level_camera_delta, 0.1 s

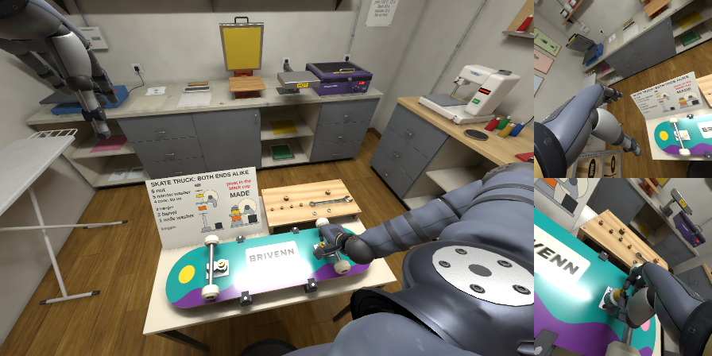R 208 673 335, 0 100 4, -18 -4 98, 9, tips 18 30 107, 18 62 108, 7 45 63, -10 43 56, -22 41 51. L -236 125 267, 0 100 0, 46 0 -89, 96, tips 15 12 123, 21 -106 124, 4 -106 125, -13 -107 122, -28 -104 102. Base. Camera 1629, 0 70 72, 100 0 0

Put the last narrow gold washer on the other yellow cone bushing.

R500502500500500500491t500505497i501493496m500500500r500499500l500500500 B500500500
